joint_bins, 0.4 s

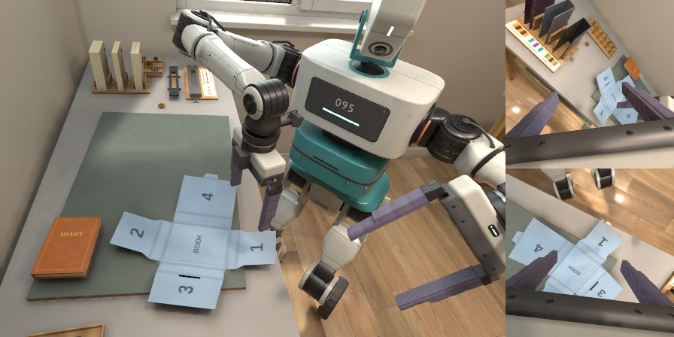R joints 113 19 -97 93 -68 90 -84, 432 -43 975, 0 -1 -100, 40 92 -1, 128. L joints 77 70 -41 114 101 -80 60, 481 239 1092, 50 -50 -71, 8 -79 61, 128. Torso joints 287. Base. Camera 834 210 1504, -62 -40 -67, -62 78 11

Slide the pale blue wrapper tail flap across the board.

117 117 115 131 117 107 192 255 128 128 128 128 128 128 128 255 128 128 128 128
